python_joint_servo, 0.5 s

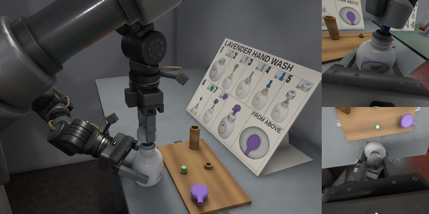R joints 122 18 -116 122 -61 18 -157, 434 -131 142, 0 0 -100, -20 -98 0, 47. L joints 41 14 -94 116 32 -47 -150, 439 -135 38, 62 -74 -26, -77 -64 0, 91. Torso joints 703. Base. Camera 145 -658 500, 48 76 -44, 85 -53 -1
right.servo_j([2.127, 0.307, -2.030, 2.127, -1.058, 0.311, -2.734])
right.gripper.move(0.047)
left.servo_j([0.714, 0.236, -1.640, 2.018, 0.558, -0.822, -2.619])
left.gripper.move(0.091)
torso.move(0.703)
base.move(0.000, 0.000, 0.000)

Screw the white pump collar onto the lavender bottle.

right.servo_j([2.063, 0.288, -2.079, 2.124, -1.024, 0.224, -2.735])
right.gripper.move(0.043)
left.servo_j([0.713, 0.237, -1.641, 2.011, 0.555, -0.817, -2.614])
left.gripper.move(0.082)
torso.move(0.705)
